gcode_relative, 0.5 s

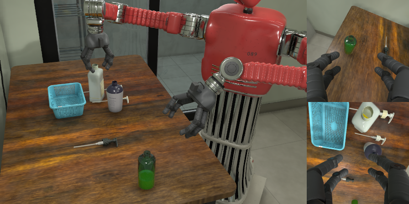R 429 -494 220, 0 0 -100, -84 55 0, 55, tips 18 -40 147, 18 31 147, -18 31 147, -18 -31 147. L 620 -56 199, 50 -49 -72, -52 -83 21, 82, tips 18 50 147, 18 -48 147, -18 -48 147, -18 48 147. Camera 1435 247 784, -78 -37 -51, -45 89 3

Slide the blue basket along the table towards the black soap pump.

T1 G91 G1 X37.6 Y-28.5 Z-8.3 A0.4 B0.0 C26.1 S30.3
T1 M100 (thumb) 0.0 8.6 -0.9
T1 M100 (index) 0.0 -7.9 -2.0
T1 M100 (middle) 0.0 -7.9 -2.0
T1 M100 (ring) 0.0 8.1 -2.0
T2 G91 G1 X38.7 Y22.2 Z-50.3 A-8.7 B-18.5 C-10.9 S81.8
T2 M100 (thumb) 0.0 1.1 0.0
